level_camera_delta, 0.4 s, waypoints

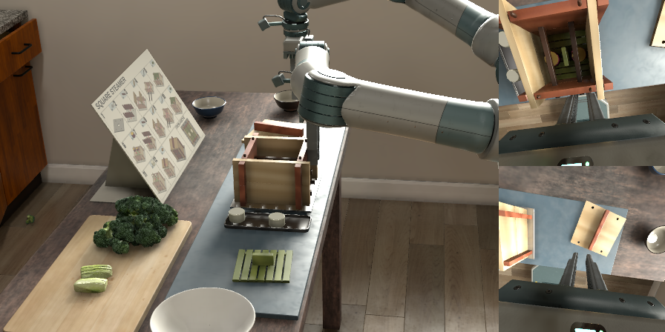R 89 812 2106, 0 100 0, 20 0 98, 20. L 113 879 1838, 0 100 0, 20 0 98, 20. Base. Camera 976, -2 44 90, 100 5 0

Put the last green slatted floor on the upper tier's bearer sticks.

R500500500500500500500 L498430494500500500500 B500500500
